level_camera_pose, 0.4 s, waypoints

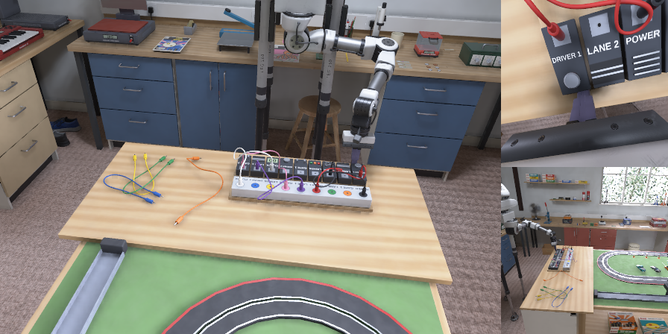R 414 856 1229, -1 99 -13, -99 0 11, 0. Base. Camera 890, 1 58 81, 100 -2 0
R604714557499599487401500511000 B500500500

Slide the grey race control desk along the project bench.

R604713551497599483401500515000
